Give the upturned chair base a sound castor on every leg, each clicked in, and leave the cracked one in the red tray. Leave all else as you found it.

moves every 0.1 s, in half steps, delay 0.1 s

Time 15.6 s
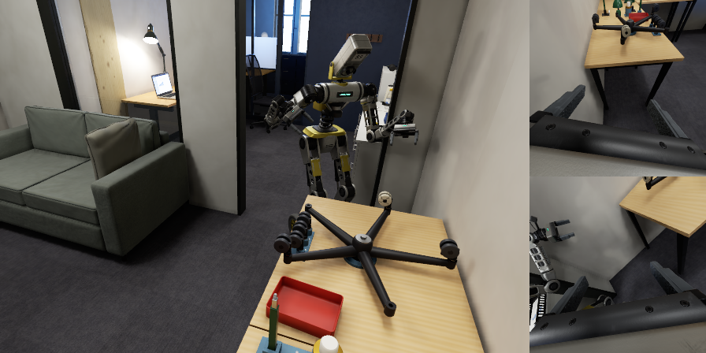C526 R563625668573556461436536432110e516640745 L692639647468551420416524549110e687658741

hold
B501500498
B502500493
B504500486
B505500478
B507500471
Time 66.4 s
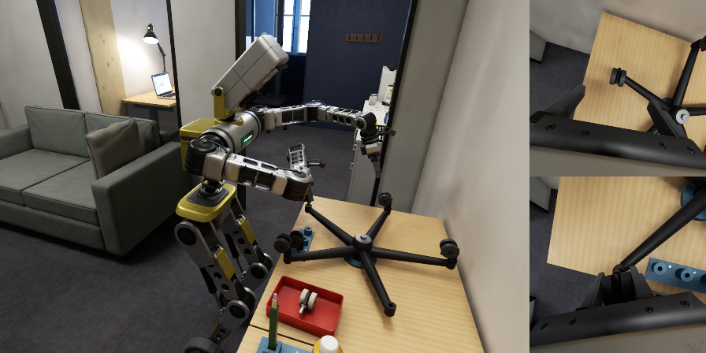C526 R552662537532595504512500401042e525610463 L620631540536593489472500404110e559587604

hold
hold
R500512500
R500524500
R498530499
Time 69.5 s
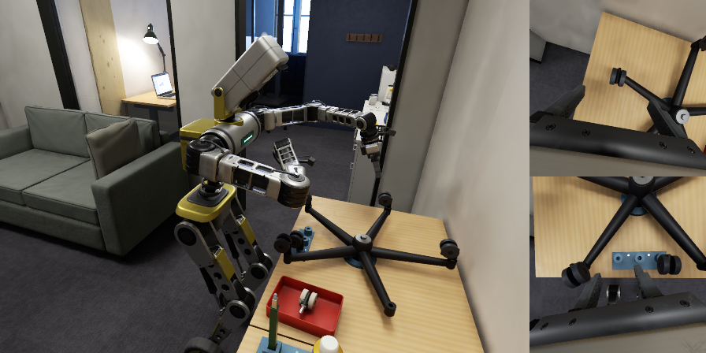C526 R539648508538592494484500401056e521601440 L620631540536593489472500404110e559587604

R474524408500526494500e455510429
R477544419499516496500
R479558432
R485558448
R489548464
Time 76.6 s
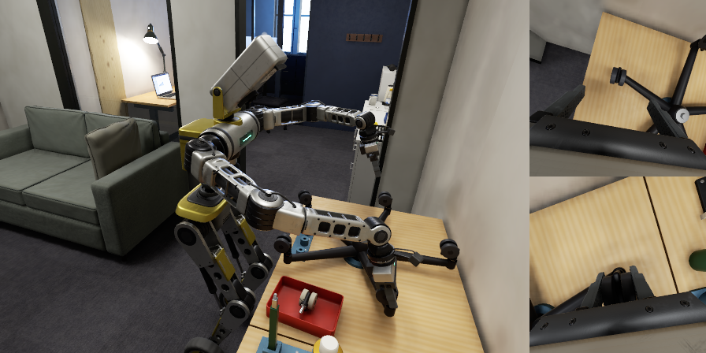C526 R592666404536592484460500408042e502603414 L620630540537592489472500404110e559587604

R500532500
R499518502
R499504502
R499494502
R499492502
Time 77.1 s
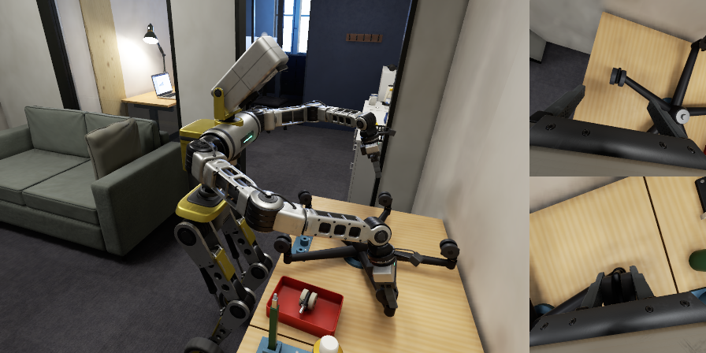C526 R592666404536592484460500408042e501602414 L620631540536593489472500404110e559587604

hold
hold
R499492502501500502518
hold
hold
hold
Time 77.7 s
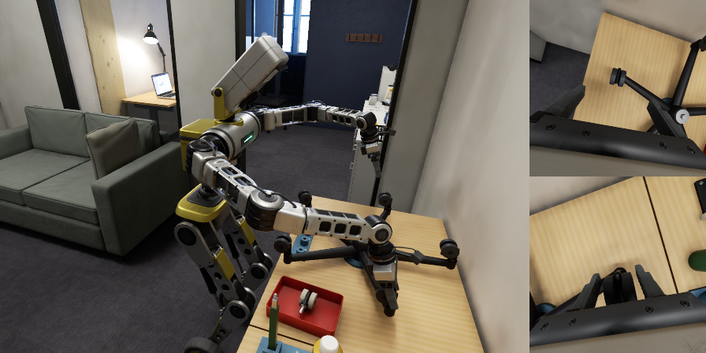C526 R592664404536592485461500408060e501601414 L620631540536593489472500404110e559587604

R498498501500500500496
R488470505500500500500
R478438506500500500540
R470418512500500500540
R462410517502500501540e467450470
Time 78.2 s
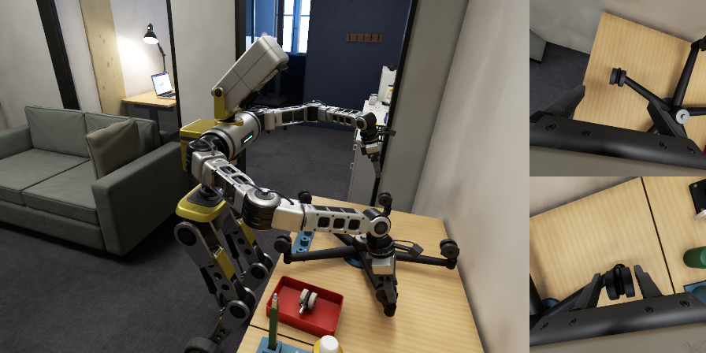C526 R590660405535592485461500408056e498598411 L620631540536593489472500404110e559587604

R455410519501500502524e460450472
R451414520e461460477
R458428517
R467446514500500500500
R481470509
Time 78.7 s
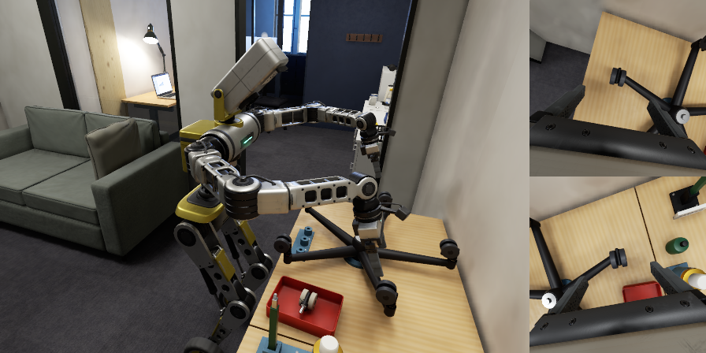C526 R579636410535592485460500408110e488587404 L620631540536593489472500404110e559588604

hold
R500500500
hold
hold
hold
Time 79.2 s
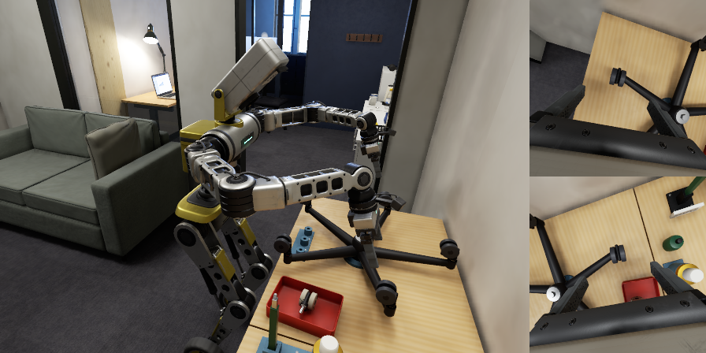C526 R576631411535592485460500408110e486586403 L620631540536593489472500404110e559588604

hold
hold
hold
hold
hold
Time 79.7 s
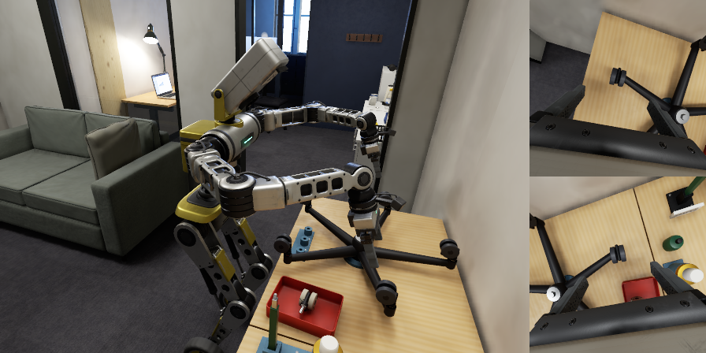C526 R576631411535592485460500408110e486586403 L620631540536593489472500404110e559588604

hold
hold
hold
hold
hold
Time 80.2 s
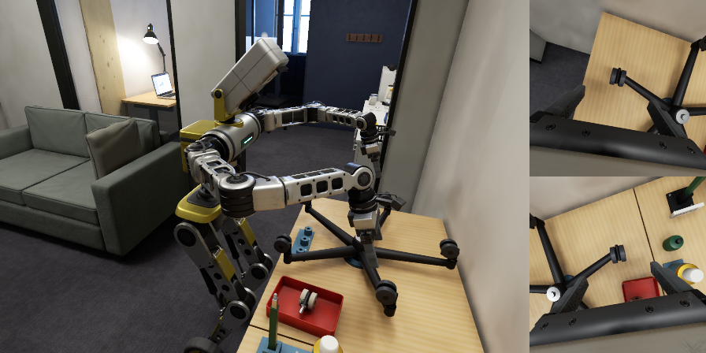C526 R576631411535592485460500408110e486586403 L620631540536593489472500404110e559588604

done
